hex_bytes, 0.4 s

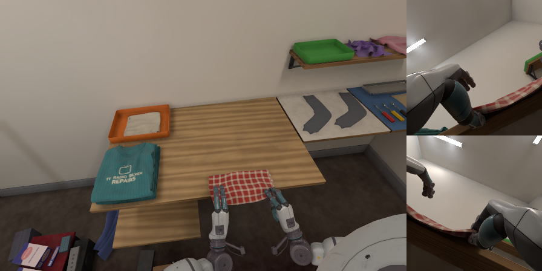R 240 867 481, -32 8 94, -4 -100 8, 0, tips 22 45 154, 30 63 155, 6 62 154. L 19 847 464, -2 9 100, 0 100 -9, 81, tips 21 -7 154, 30 -109 155, 5 -108 155. Base. Camera 1660, -5 71 71, 100 6 0

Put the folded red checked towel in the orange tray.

800800800800800800FFF8008008008008008008008008007FF8278038008008006C48017E08007FF846800801847801800800800
